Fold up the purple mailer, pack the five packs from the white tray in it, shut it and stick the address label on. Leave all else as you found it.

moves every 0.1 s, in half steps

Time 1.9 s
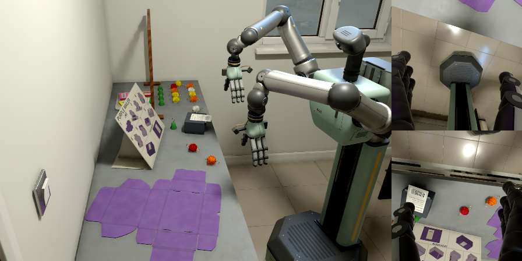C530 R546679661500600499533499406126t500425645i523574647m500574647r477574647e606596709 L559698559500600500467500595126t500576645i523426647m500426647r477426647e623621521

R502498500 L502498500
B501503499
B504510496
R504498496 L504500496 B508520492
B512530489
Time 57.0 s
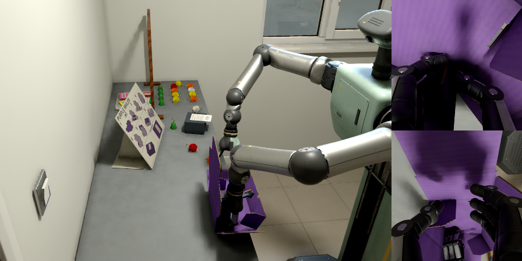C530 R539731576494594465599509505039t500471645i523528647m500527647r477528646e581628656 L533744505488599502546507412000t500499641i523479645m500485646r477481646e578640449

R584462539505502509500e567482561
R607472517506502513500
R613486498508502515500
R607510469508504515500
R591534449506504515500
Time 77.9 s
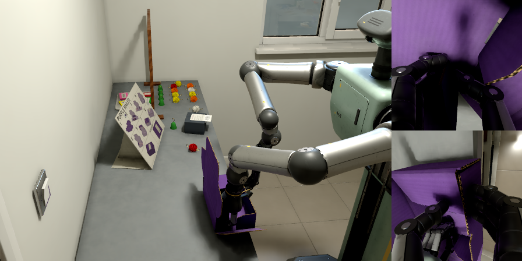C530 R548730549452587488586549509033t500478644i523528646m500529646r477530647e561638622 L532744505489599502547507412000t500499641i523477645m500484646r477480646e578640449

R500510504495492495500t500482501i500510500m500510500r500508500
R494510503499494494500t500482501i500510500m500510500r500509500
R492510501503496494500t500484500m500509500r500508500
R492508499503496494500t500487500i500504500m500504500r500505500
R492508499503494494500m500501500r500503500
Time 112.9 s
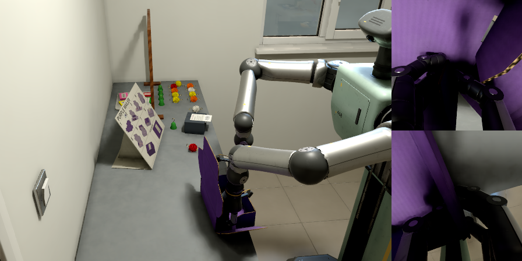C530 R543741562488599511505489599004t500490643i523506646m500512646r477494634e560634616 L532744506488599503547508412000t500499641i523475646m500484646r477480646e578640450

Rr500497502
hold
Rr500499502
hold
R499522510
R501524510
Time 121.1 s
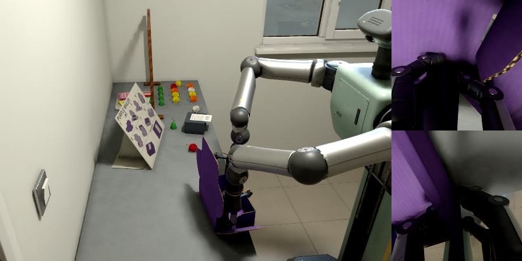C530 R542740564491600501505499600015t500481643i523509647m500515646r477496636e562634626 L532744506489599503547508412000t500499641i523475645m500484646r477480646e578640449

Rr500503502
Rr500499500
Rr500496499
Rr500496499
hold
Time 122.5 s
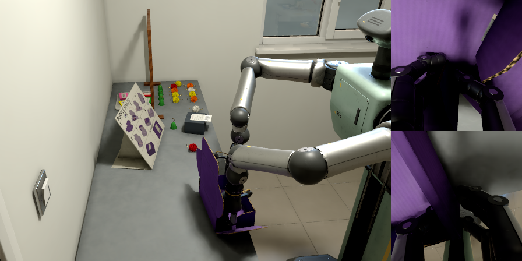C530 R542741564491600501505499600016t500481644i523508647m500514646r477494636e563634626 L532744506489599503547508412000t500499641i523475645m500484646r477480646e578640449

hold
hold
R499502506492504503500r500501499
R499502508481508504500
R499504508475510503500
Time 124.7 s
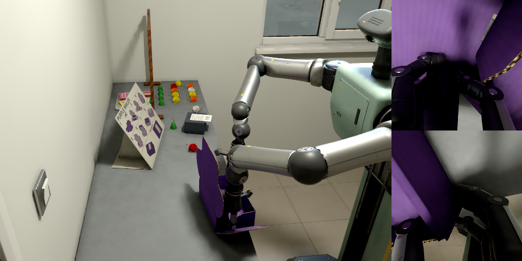C530 R542741564487596476515526595017t500480644i523508647m500514646r477494636e573639645 L532744506489599503547508412000t500499641i523475645m500484646r477480646e578640449

hold
Rt500511501i500489494m500486494
hold
Ri500490495m500486494
Ri500493495m500487493r500500499
Ri500495496m500487493
Ri500496496
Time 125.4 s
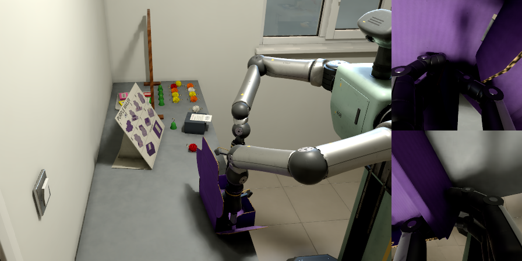C530 R542741564487596475514526595007t500481648i523495639m500505643r477495635e573638645 L532744506489599503547508412000t500499641i523475645m500484646r477480646e578640449

Ri500497496
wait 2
L511528491t500496498i500502500m500509497
L511526491t500501500i500501500m500501500
L511524491i500499500m500499500
Ri500496495r500500501 L509520491r500499500
Ri500495494 L509516493t500501500i500499501r500498500
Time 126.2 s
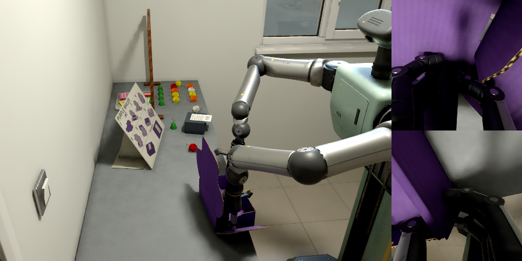C530 R542741564487596476514526595007t500481648i523494636m500505643r477495635e573638645 L532744505489599502547507412001t500501641i523473644m500482646r477480646e578640449

Ri500494494 L509512493t500501500m500499500r500497500
Ri500492493 L509510495t500506500i500496501m500496500r500494500
Ri500490491 L507506495t500515502i500494502m500495500r500495500
Ri500489491m500489494 L506494497t500520503i500493503m500494501r500497500
L506478501498504500500t500516503i500493503m500497501r500501500
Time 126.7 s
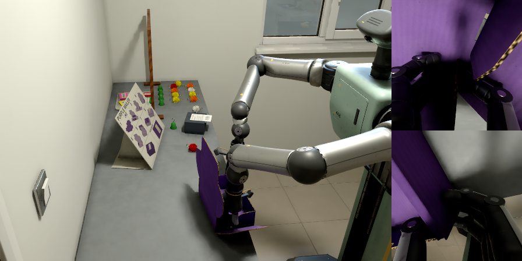C530 R542741565487596476515526595007t500480648i523492633m500504642r477495636e573638645 L533744504490600500547505412016t500511643i523468646m500477646r477475646e578639450

L503454508502512500500i500497501m500500501
L504436515506520501500i500502500m500503500r500503500
L506428519508524501500t500502501i500504499m500504500r500503500
L503428525508524499500i500504500
L490440547508520499500i500504500r500503501e492466519
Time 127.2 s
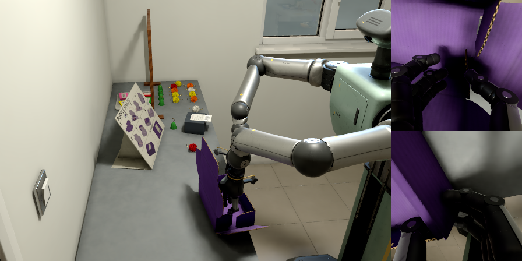C530 R541741565487596476515526595007t500480648i523492633m500504642r477495636e573638646 L533726510490599508529511405024t500522645i523468647m500479647r477478646e579630446

Ri500495494 L481460568508512501500i500504500r500502500e484482544
Ri500494494 L473478587508506503500e478494564
Ri500492493 L466490598508502503500i500503500
R502502498500500500500i500490491 L463496602508500501500i500503500
L465500602508500501500i500503500
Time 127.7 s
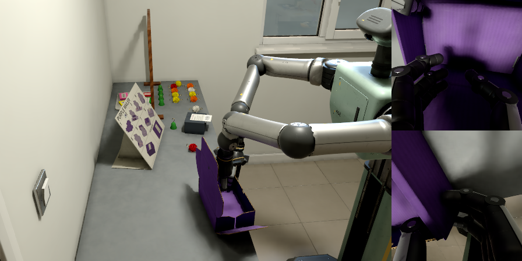C530 R541741565487596476515526595007t500479648i523492632m500504642r477495636e573638645 L524722536490598516525518405024t500522645i523473647m500480647r477480646e573629464

R502500498i500490491 L463496602508500503500i500503500
L466496593507500505500i500503500
L481498556i500503500
L496498518i500503500
Li500504500
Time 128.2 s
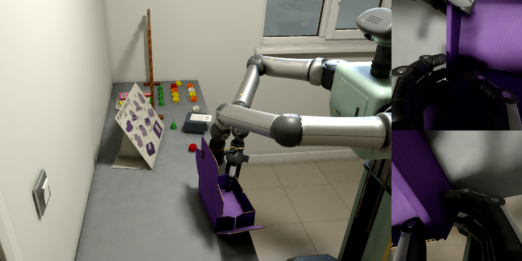C530 R541741565487596475515526595007t500479648i523491631m500504642r477495636e573638645 L518721552488597519524522405024t500521645i523477647m500480647r477480646e572631482

hold
hold
hold
L504500499
L506500499
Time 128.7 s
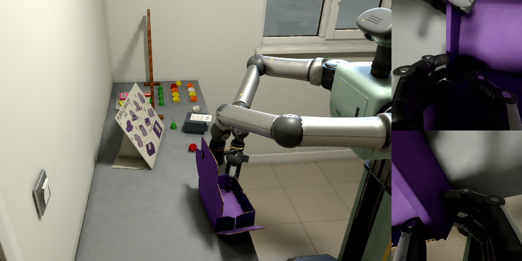C530 R541741565487596475515526595007t500479648i523491631m500504642r477495636e573638645 L518721552488597520524522406024t500521645i523479647m500480647r477480646e572631482

hold
hold
hold
L503510494500498500500
L505520493
L505522493500498500500
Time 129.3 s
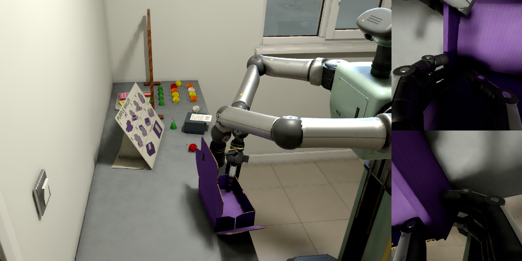C530 R541741565487596475515526595007t500479648i523491631m500504642r477495636e573638645 L519724551488597520525522406024t500521645i523479647m500480647r477480646e572633481

L502516496
L502514498
L504514499
L504514499
hold
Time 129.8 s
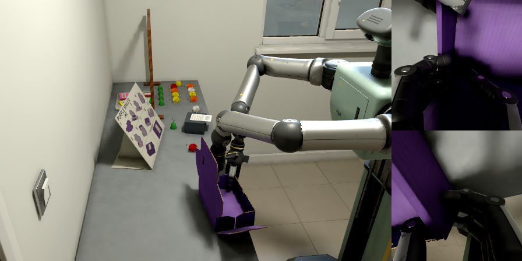C530 R541741565487596476515526595007t500479648i523491631m500504642r477495636e573638645 L519727551488597520526522406022t500521645i523483645m500481646r477480646e572635481

Li500496502
Li500495502m500498501
Lm500497501
L502512500i500494502
L502518500i500493503
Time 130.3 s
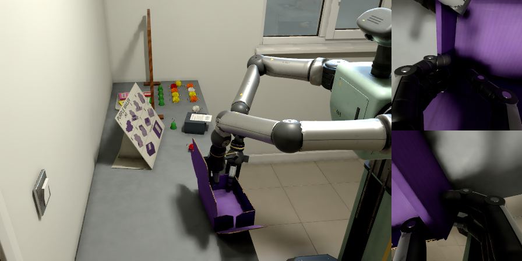C530 R541741565487596476515526595006t500479648i523492631m500503642r477495636e573638645 L519728551488597520526523406022t500522645i523483646m500481646r477480646e572635481

Ri500497498 L504518502m500496501
Ri500494497m500493496 L504516502i500493503m500499500
Ri500491495 L504518500i500492502
L504518500m500501500
Ri500490494 L504518500
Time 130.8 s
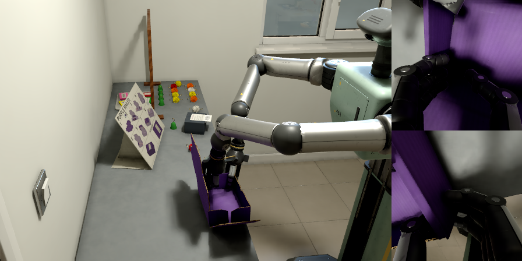C530 R541741565486596476516526595005t500479648i523493632m500502641r477495636e573638646 L519731551488597521525523406025t500522645i523479647m500479647r477480646e572637481

Ri500490493 L504522500m500501500
L504524500
L504524500i500499501
Li500502501
L504510502i500501501
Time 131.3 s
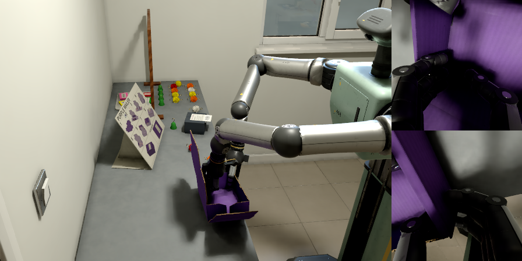C530 R541741565487596475516527595005t500479648i523494632m500502641r477495636e573638646 L519734550488597521525523406024t500522645i523479647m500479647r477480646e573640481

Li500498501
hold
L504498502
Ri500494497 L504486500i500496500
Ri500491495m500493496 L504472499
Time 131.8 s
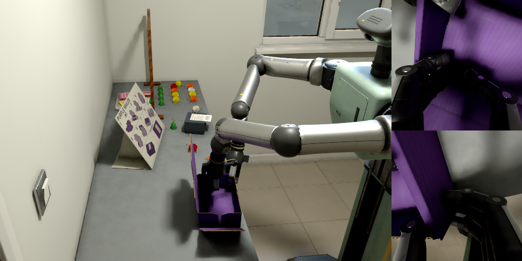C530 R542741565487596475516527595004t500478649i523494632m500500640r477495636e573638646 L519734550488597520526522406024t500522645i523481647m500479647r477480646e573639481

L504462497
L502458496
L502456498i500501499
Ri500491494 L502454502
L502470500i500502499
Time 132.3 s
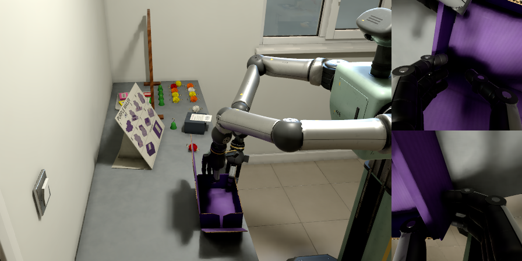C530 R542741565487596476516526595004t500478649i523493632m500500640r477495636e573638645 L519723551487597519526522406024t500522645i523479647m500479647r477480646e572633480

hold
L502498498i500501500
hold
L502498502500504500500
L496502516502520502500
L488508531501534504500
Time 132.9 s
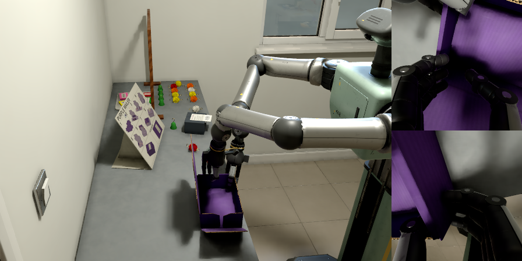C530 R542741565487596476516526595004t500478649i523493632m500500640r477495636e573638645 L519722552488597521519523405024t500522645i523480646m500479647r477480646e572632481

L490514529501530504500
L496516516502518502500
L500514502
L502514498
L502516498
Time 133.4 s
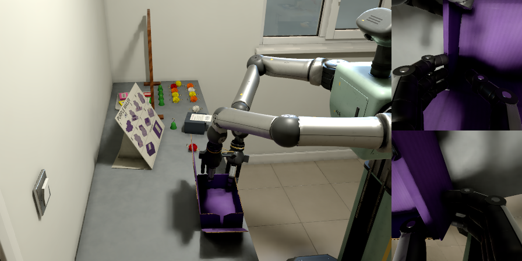C530 R542741565487596476515526595004t500478649i523493632m500500640r477495636e573638645 L517726557490597523504524403024t500522645i523479646m500479647r477480646e572634487

L502518496
hold
hold
Li500502501
hold
L504514497496500501500i500502502m500501500
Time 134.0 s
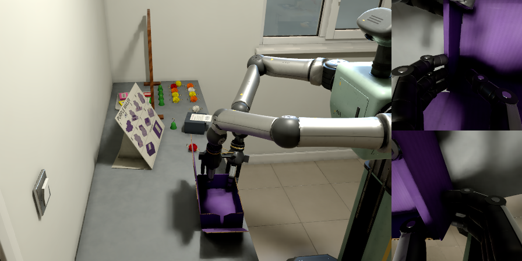C530 R542741565487596476515526595004t500478649i523493632m500500640r477495636e573638645 L517727557491597524504525403024t500522645i523479646m500479647r477480646e573635487

L504518497m500501499
L505522495i500502502
L505526495
L505528493
Li500502503
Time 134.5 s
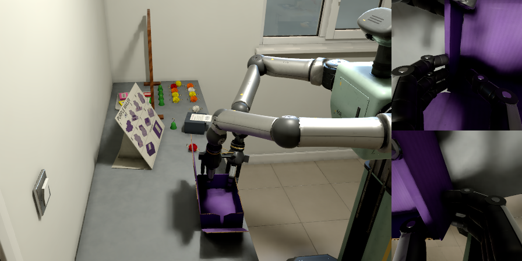C530 R542741565486596476515526595004t500478649i523493632m500500640r477495636e573638645 L517727557491596525504526403024t500522645i523480645m500480646r477480646e573636488

L505528493
Lm500501501
L505530493i500502504
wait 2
L505532493i500501504
L505536493
L505538493i500501504
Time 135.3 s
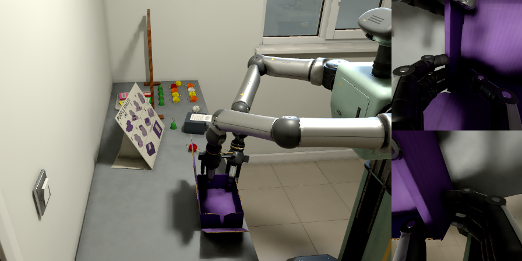C530 R542741565486596476516526595004t500478649i523493632m500500640r477495636e573638645 L517727557491596526504526404023t500522645i523480646m500480647r477480646e573636488

L505540493m500499500
Lm500499500
L505542493i500501505
hold
Li500500505
hold
Lm500501500
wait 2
L505542491
Li500499505
hold
